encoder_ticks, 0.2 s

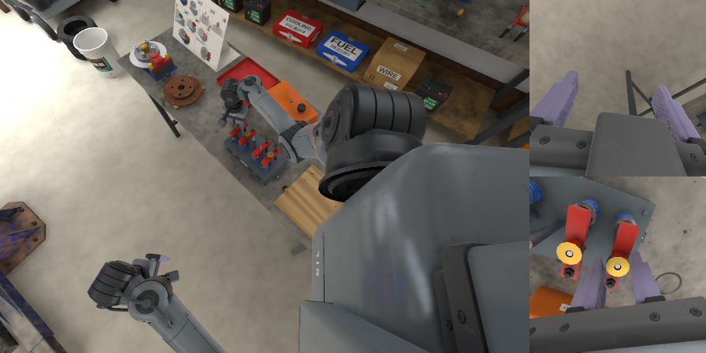R joints 7 22 50 62 -52 -80 100, 332 -629 170, 0 0 -100, 98 -21 0, 32. L joints 18 -7 -37 86 21 -106 17, 463 -7 302, 0 0 -100, 0 -100 0, 94. Torso joints 772. Base. Head -85 68. Camera 165 -57 1020, 3 -37 -93, -100 -9 0
2128,2302,2621,2751,1459,1143,3187,32,2257,1970,1629,3030,2285,841,2241,94,772,0,0,2048,1081,2821

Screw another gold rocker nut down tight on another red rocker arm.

2119,2350,2574,2717,1354,1195,3023,32,2257,1970,1629,3030,2285,841,2241,94,772,0,0,2048,1081,2821
